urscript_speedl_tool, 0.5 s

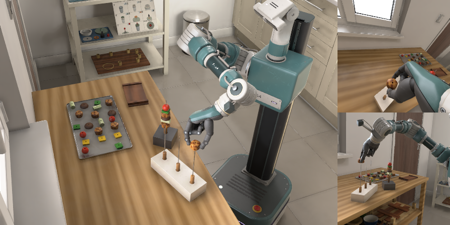R 104 825 860, -14 93 -34, -94 -2 34, 16, tips 15 26 124, 15 69 125, 6 44 65, -10 42 58, -21 41 53. Base. Camera 1820, 1 63 78, 100 -2 0

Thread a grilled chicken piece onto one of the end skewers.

speedl(in_tool([-0.038, -0.005, 0.097, 0.00, 0.00, -0.01]), a=5)
rq_move(253)
set_thumb([0.000, 0.000, 0.000])
set_index([0.000, 0.000, 0.000])
set_middle([0.000, 0.000, 0.000])
set_ring([0.000, 0.000, 0.000])
set_little([0.000, 0.000, 0.000])
set_base([0.000, 0.000, 0.000])
